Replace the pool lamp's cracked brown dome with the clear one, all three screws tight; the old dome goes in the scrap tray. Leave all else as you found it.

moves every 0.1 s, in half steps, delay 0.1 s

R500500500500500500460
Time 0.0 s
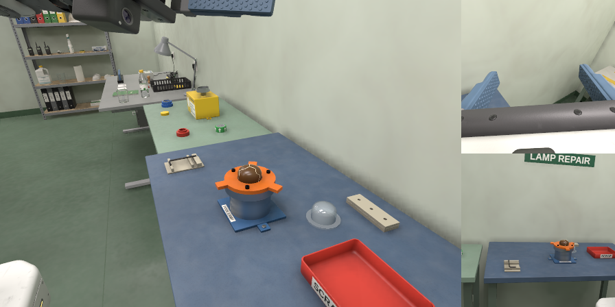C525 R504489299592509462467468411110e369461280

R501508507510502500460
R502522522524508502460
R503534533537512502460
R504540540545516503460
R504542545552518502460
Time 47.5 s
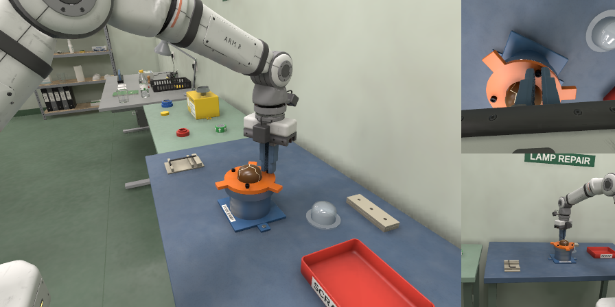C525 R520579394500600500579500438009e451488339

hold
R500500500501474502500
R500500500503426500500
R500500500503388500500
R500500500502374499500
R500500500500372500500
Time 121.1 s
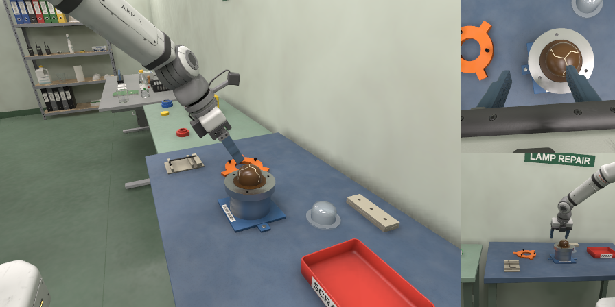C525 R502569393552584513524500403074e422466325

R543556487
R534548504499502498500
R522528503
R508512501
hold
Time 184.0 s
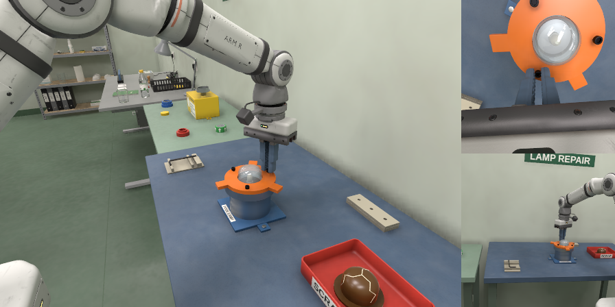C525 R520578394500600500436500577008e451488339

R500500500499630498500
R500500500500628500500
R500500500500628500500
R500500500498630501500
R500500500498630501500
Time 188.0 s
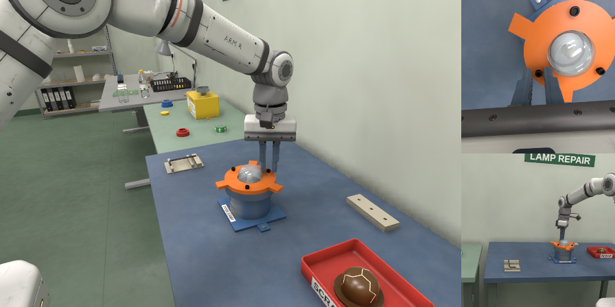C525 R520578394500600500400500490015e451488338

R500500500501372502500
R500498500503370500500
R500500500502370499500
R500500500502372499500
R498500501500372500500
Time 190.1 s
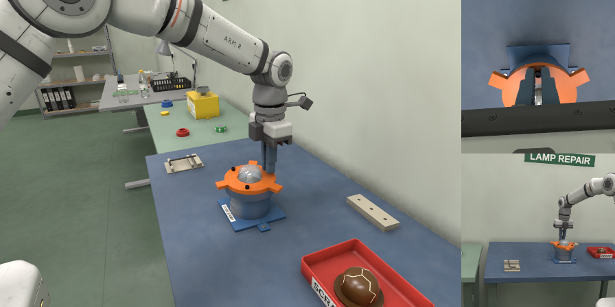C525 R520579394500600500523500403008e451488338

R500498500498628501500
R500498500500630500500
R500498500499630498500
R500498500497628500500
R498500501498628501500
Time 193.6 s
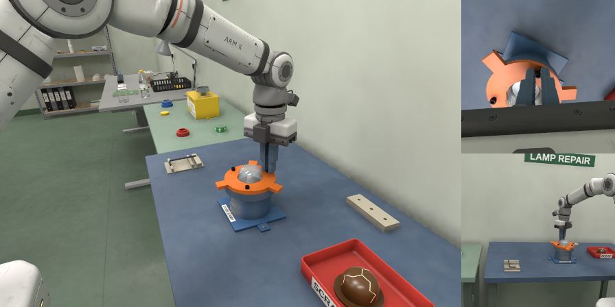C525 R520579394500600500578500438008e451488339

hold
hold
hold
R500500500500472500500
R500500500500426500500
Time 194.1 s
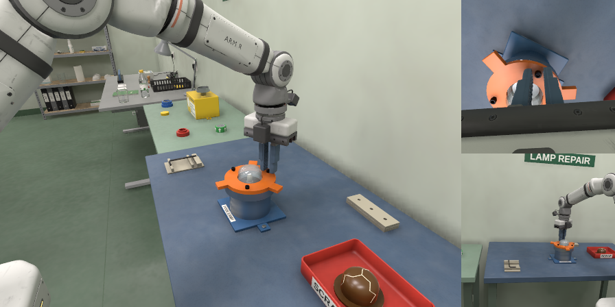C525 R520579394500600500582500442015e451488339

R500498500500388500500
R499498498502374499500
R499498498503370500500
R499500498501370502500
R500500500500370500500
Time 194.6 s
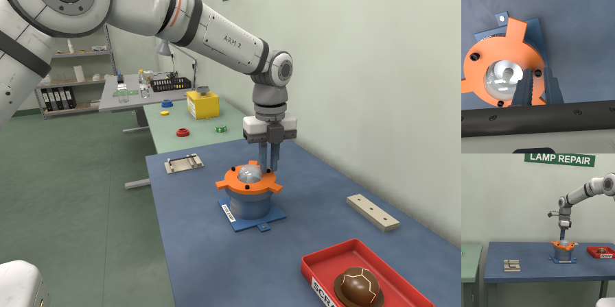C525 R520578394500600500591500542015e451488338

R500500500502372499500
R500498500502372499500
R500500500500372500500
R500500500500370500500
R498500501501370502500
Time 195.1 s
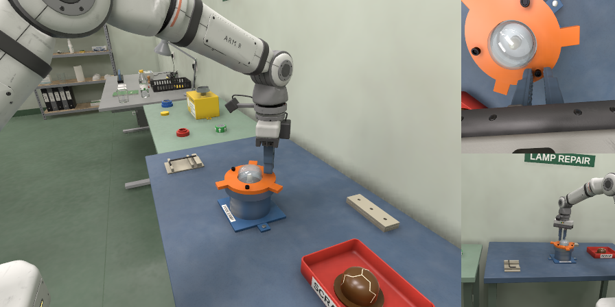C525 R520579394500600500501500600015e451488339

R500500500501372502500
R500500500500372500500
R500500500502372499500
R499498498502370499500
R500500500502370499500
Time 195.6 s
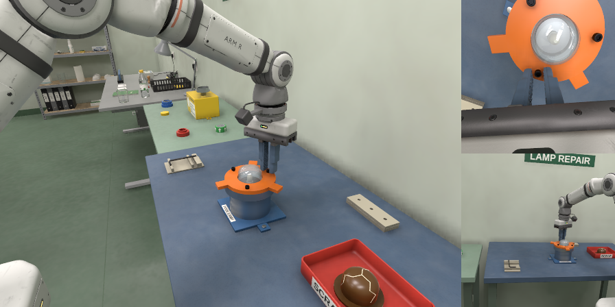C525 R520579394500600500411500545015e451488338

R500500500500370500500
R500500500500372500500
R500498500500372500500
R500498500503372500500
R500500500503370500500
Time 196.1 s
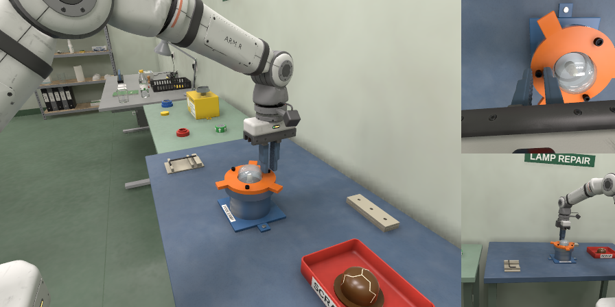C525 R520578394500600500421500439015e451488339

R499500498502370499500
R499500498500372500500
R498498501500372500500
R500500500502372499500
R500500500502398499500
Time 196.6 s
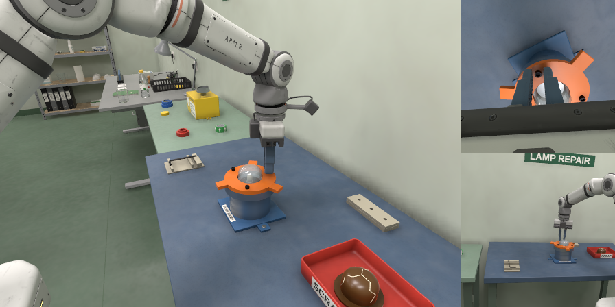C525 R520579394500600500520500402015e451488339

R500498500500444500500
hold
R500500500
hold
hold
hold
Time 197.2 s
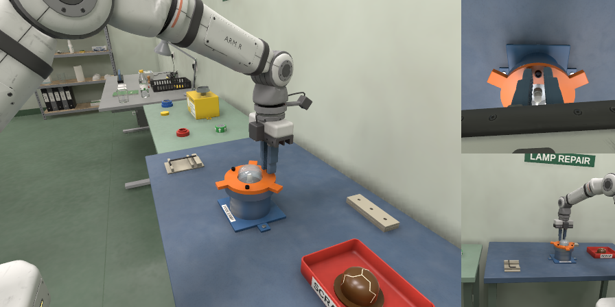C525 R520579394500600500544500410015e451488339

R500500500500500500485
hold
hold
hold
R500500500500528500500
R500500500500576500500
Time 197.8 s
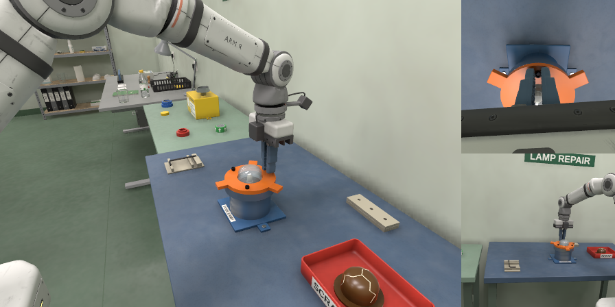C525 R520579394500600500543500410009e451488339

R500500500500612500500
R500500500500626500500
R500500500500628500500
R500500500498630501500
R500500500498630501500
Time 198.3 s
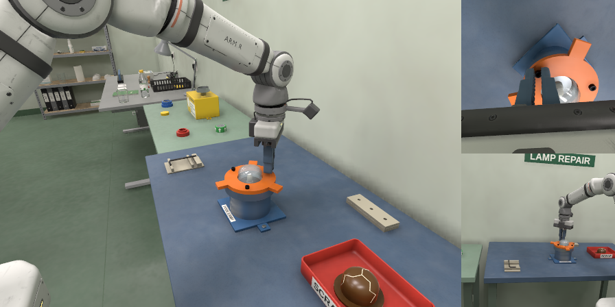C525 R520579394500600501448501414009e451488338

R498500501497628500500
R500500500497628500500
R501500502498628501500
R501500502500630500500
R501500502500630500500
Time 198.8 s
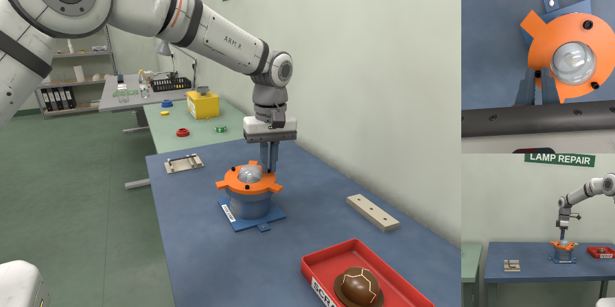C525 R520579394500600500400500509009e451488339

R501500502500628500500
R501500502500628500500
R501500502500630500500
R501500502500630500500
R501500502499628498500
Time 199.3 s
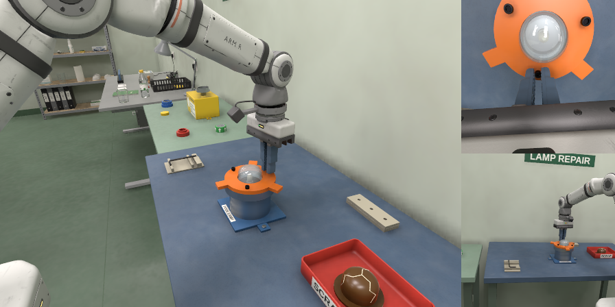C525 R520579394500600500465500594009e451488338

R501500502497628500500
R501500502498630501500
R501500502500630500500
R500500500500628500500
R502500499499628498500
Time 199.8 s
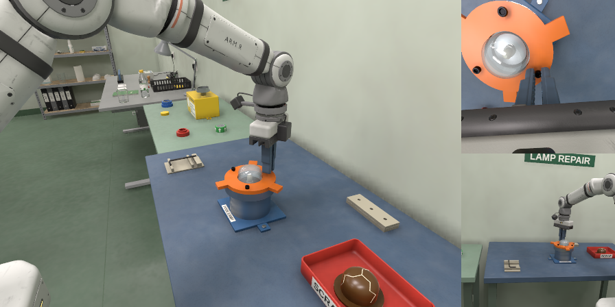C525 R520579394500600500569500572009e451488339

R502500499499630498500
R500500500498630501500
R500500500498628501500
R500500500498628501500
R500500500499602498500
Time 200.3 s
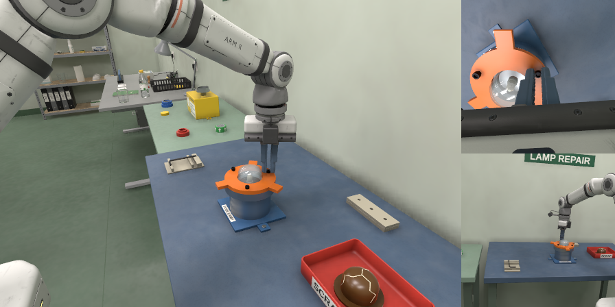C525 R520579394500600500595500469009e451488339

R500500500500556500500
hold
hold
hold
hold
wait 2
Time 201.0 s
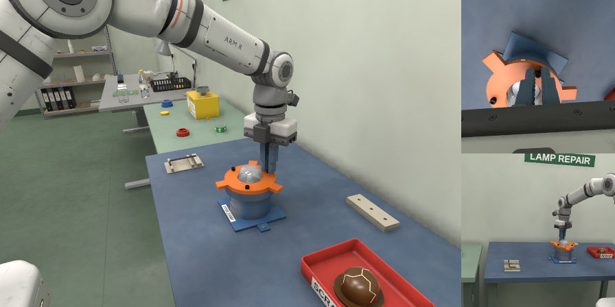C525 R520579394500600500578500438009e451488339

hold
R500502500500500500510
R500502500500500500507
hold
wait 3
R500498500500472500500
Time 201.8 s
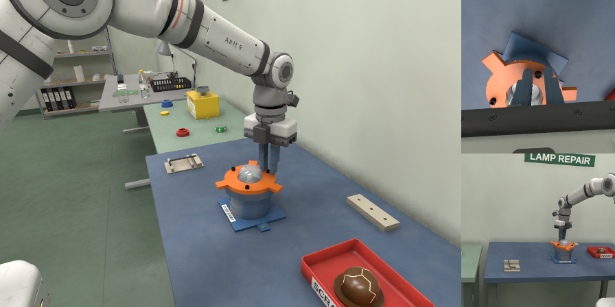C525 R520579394500600500578500438016e451488339

R500498500500426500500
R500498500502388499500
R499500498502374499500
R499500498503370500500
R500500500501370502500
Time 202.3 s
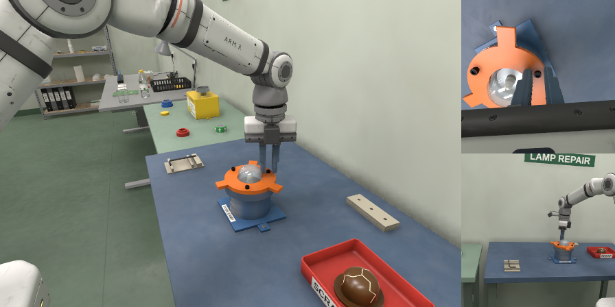C525 R520579394500600500598500521016e451488338

R500500500500372500500
R500500500500372500500
R498498501502370499500
R500500500503370500500
R500498500500372500500
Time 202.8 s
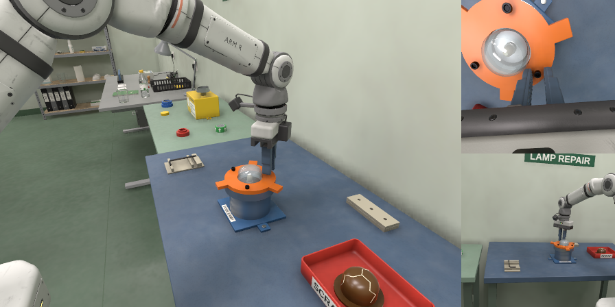C525 R520579394500600501523499597016e451488339

R499500498500372500500
R500500500500372500500
R500500500503370500500
R500498500503370500500
R500500500502372499500
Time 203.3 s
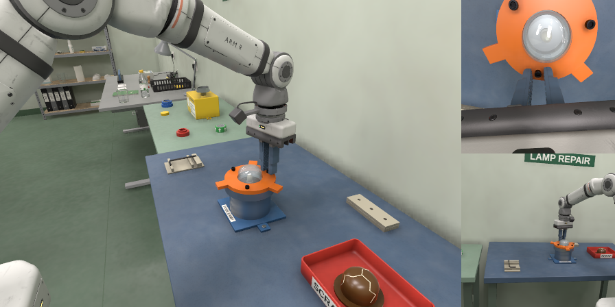C525 R520579394500600501423499563016e451488339

R499498498500372500500
R500500500500370500500
R500500500502370499500
R500500500502372499500
R499498498502372499500
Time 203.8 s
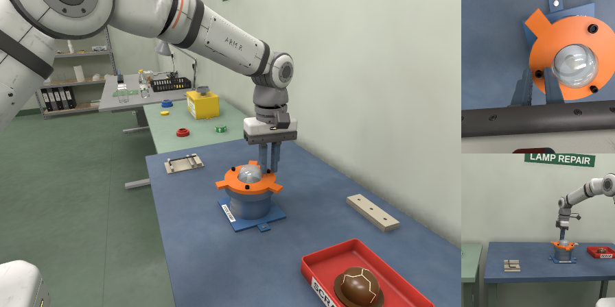C525 R520579394500600500409500458016e451488339

R500500500500372500500
R500500500500370500500
R500500500500370500500
R500498500503370500500
R500498500503372500500
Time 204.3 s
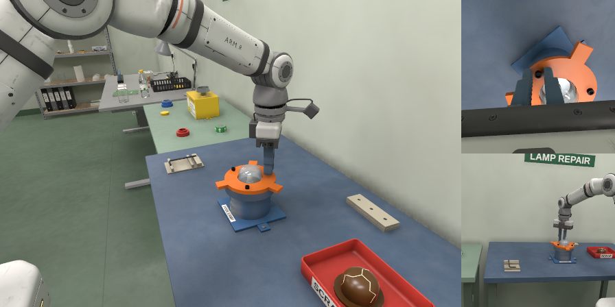C525 R520579394500600500499500400016e451488339

R500500500502398499500
R500500500500446500500
R498500501500484500500
hold
hold
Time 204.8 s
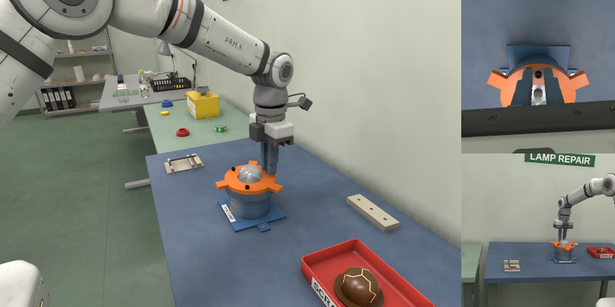C525 R520579394500600500543500410016e451488339

R499498498500500500485
hold
hold
hold
hold
hold
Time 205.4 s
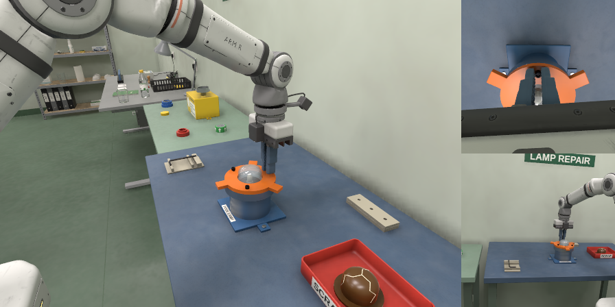C525 R520579394500600500543500410008e451488339

R500500500500508500500
R500500500500550500500
R500500500500596500500
R500500500500622500500
R500500500498628501500
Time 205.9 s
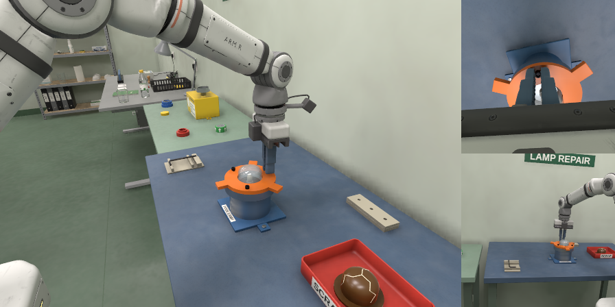C525 R520579394500600500502500400008e451488338

R500500500498630501500
R500500500498630501500
R500500500497628500500
R500500500497628500500
R500500500497630500500
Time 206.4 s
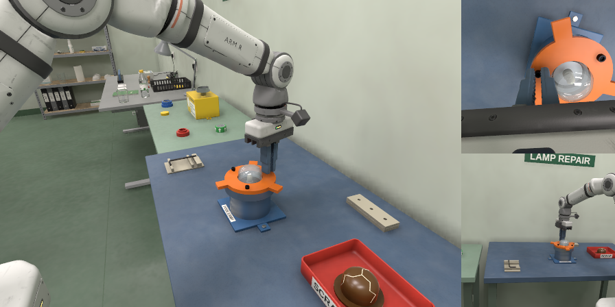C525 R520579394500600500411500455008e451488339

R500500500500630500500
R500500500500628500500
R500500500500628500500
R500500500498630501500
R500500500498630501500
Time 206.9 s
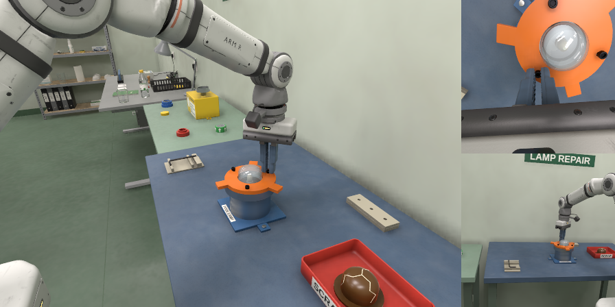C525 R520579394500600500420500561008e451488339

R500500500498630501500
R500500500500628500500
R500500500500628500500
R500500500497630500500
R500500500497630500500
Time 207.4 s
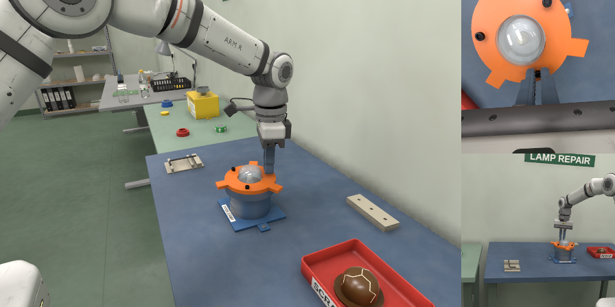C525 R520579394500600501520499598008e451488339

R500500500498630501500
R500500500500628500500
R500500500500628500500
R500500500499630498500
R500500500497630500500
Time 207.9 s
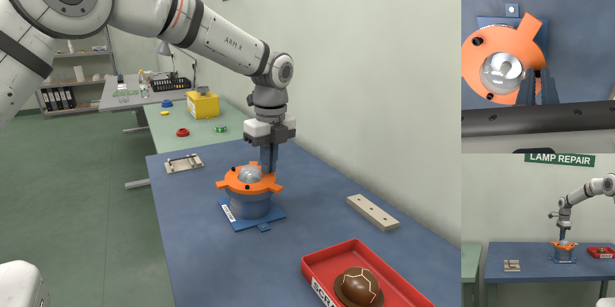C525 R520579394500600501597500525008e451488339

R500500500498630501500
R500500500500620500500
R500500500500580500500
hold
hold
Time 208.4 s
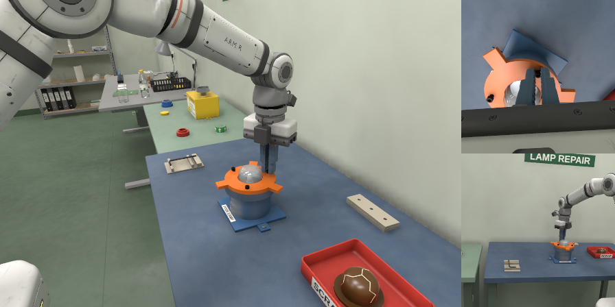C525 R520579394500600501579500439008e451488339

hold
R500500500500500500510
R500500500500500500507
hold
hold
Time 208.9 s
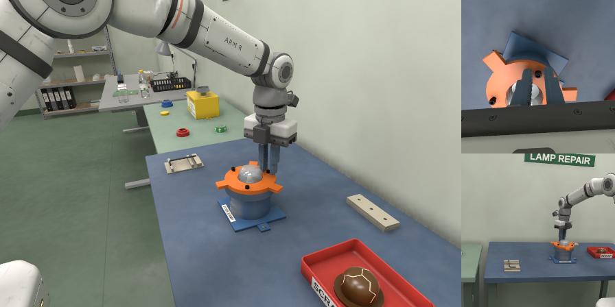C525 R520579394500600501579500438015e451488339

R500498500500476500500
R500500500500434500500
R500500500500400500500
R500500500500386500500
R500498500502384499500
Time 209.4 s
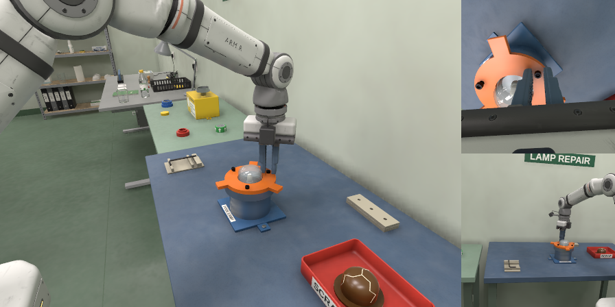C525 R520579394500600500600500492015e451488339

R500498500503386500500
R500498500501386502500
R500500500500384500500
R498500501502384499500
R497500500502384499500
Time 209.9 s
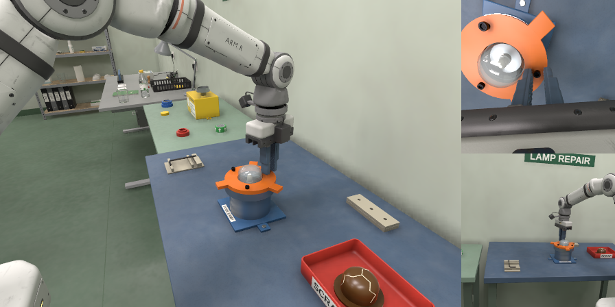C525 R520579394500600500560500580015e451488339

R499500498500410500500
R500500500500452500500
hold
R500498500500498500500
hold
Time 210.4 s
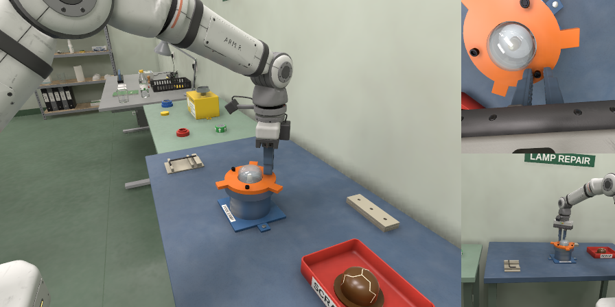C525 R520579394500600500523500597015e451488339

R500500500500500500485
hold
hold
hold
R500500500500508500500
R500500500500546500500
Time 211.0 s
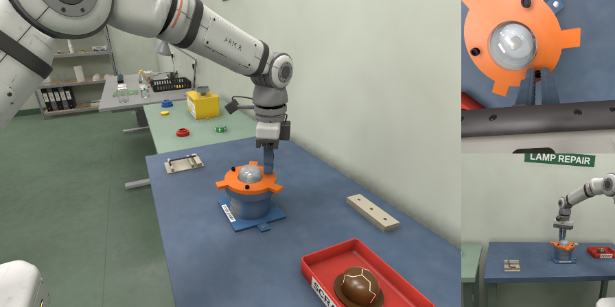C525 R520579394500600500523500597008e451488339

R500500500500586500500
R500500500498610501500
R500500500498614501500
R500500500498616501500
R500500500500616500500
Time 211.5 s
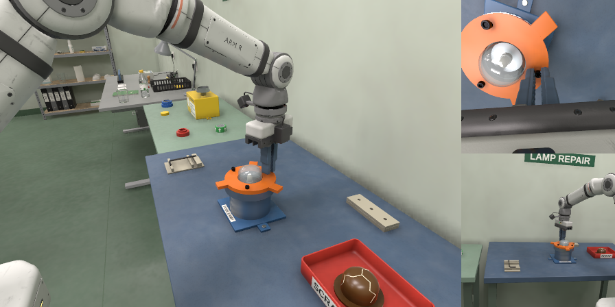C525 R520579394500600500585500553008e451488339

R500500500499616498500
R500500500497616500500
R500500500498618501500
R500500500500610500500
R500500500500572500500
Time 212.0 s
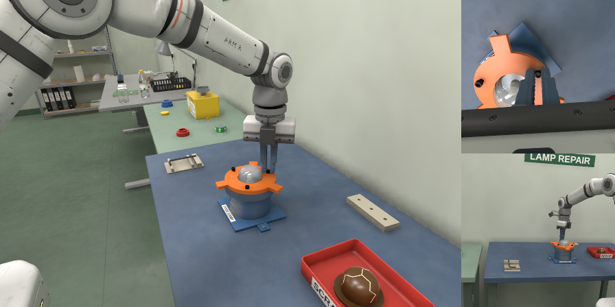C525 R520579394500600500590500457009e451488339

R500500500500530500500
hold
hold
R500500500500498500510
R500500500500498500508
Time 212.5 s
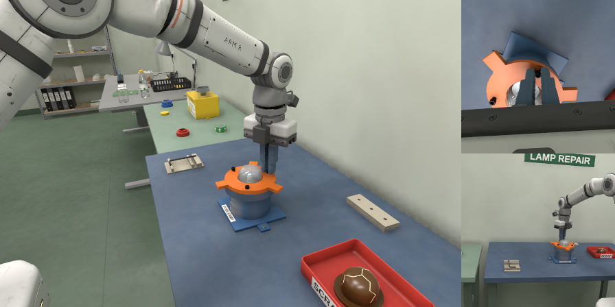C525 R520579394500600500578500438008e451488339

hold
hold
R500496500500496500500
R500478500500474500500
R500462500500448500500
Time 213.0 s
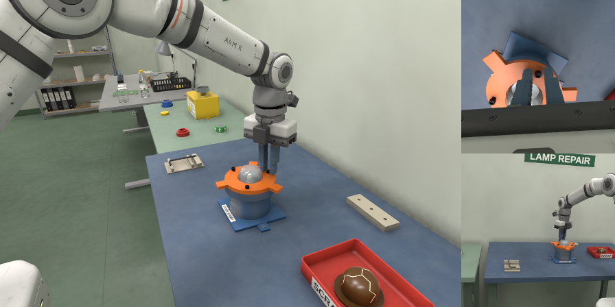C525 R520579394500600500580500440016e451488338

R500458500500414500500
R498468501500392500500
R497478500501380502500
R493482501503376500500
R488486501503376500500
